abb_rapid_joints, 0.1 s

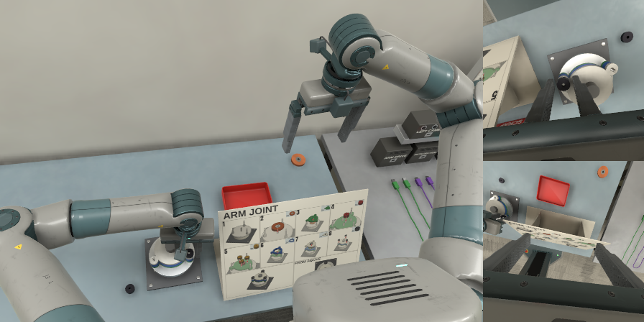R joints 101 39 -64 114 -67 115 -97, 487 -191 470, 0 0 -100, 0 -100 0, 128. L joints 77 34 -97 127 -107 85 -99, 446 114 110, 0 0 -100, 22 97 0, 37. Torso joints 800. Base. Camera 59 170 1079, 54 -24 -80, -29 -95 9
T_ROB_R: MoveAbsJ [101.0,38.6,-64.3,114.3,-67.1,115.1,-97.1], vmax, fine, tool0;
T_ROB_R: g_MoveTo 128.0;
T_ROB_L: MoveAbsJ [77.3,33.7,-97.2,126.6,-107.4,85.1,-98.6], vmax, fine, tool0;
T_ROB_L: g_MoveTo 37.1;
Set_torso [799.8];
Set_base [0.0,0.0,0.0];

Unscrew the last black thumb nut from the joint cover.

T_ROB_R: MoveAbsJ [101.1,38.6,-64.3,114.2,-67.0,115.2,-97.2], vmax, fine, tool0;
T_ROB_L: MoveAbsJ [80.9,33.2,-101.3,126.6,-106.3,81.6,-133.6], vmax, fine, tool0;
Set_torso [799.0];
Set_base [0.1,-0.1,0.0];
